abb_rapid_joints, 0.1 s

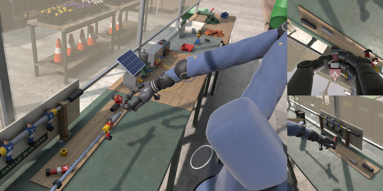R joints 40 145 -68 131 -10 1 -1, 397 -783 1045, 70 -21 -69, -5 94 -34, 13, tips 0 -18 176, 15 15 177, -15 21 178. Torso joints 563. Base. Camera 308 392 1739, 0 -88 -48, -99 -6 10
MoveAbsJ [39.8,144.6,-68.5,131.5,-10.4,1.4,-0.9], vmax, fine, tool0;
g_MoveTo 13.0;
Set_thumb [0.0,-17.6,175.7];
Set_index [15.2,14.7,177.2];
Set_middle [-15.2,21.0,178.1];
Set_torso [563.1];
Set_base [0.0,0.0,0.0];

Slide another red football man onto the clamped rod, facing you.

MoveAbsJ [47.4,144.8,-77.9,132.2,-4.7,-0.7,-1.5], vmax, fine, tool0;
g_MoveTo 0.0;
Set_thumb [0.0,-0.8,168.7];
Set_index [15.2,2.0,172.3];
Set_middle [-15.2,5.1,172.2];
